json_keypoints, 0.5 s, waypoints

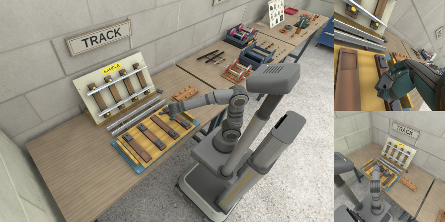R 380 160 74, 1 -2 -100, 64 -77 2, 43, tips 12 10 105, 18 66 105, 3 66 105. Base. Camera -126 750 969, 46 -49 -74, -69 -72 4
{"arm": {"points": [378.5, 162.7, 194.2, 360.2, 184.6, 73.5, 400.0, 136.1, 75.0], "thumb": [12.3, 10.5, 104.5], "index": [17.8, 65.5, 105.2], "middle": [3.4, 66.2, 105.1]}, "base": [0.0, 0.0, 0.000]}

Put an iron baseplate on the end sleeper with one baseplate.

{"arm": {"points": [322.8, 370.6, 194.0, 301.5, 375.5, 73.6, 348.2, 363.7, 74.5], "thumb": [14.7, 37.3, 98.6], "index": [16.9, 49.1, 101.5], "middle": [3.1, 56.7, 103.0]}, "base": [0.0, -0.1, 0.000]}
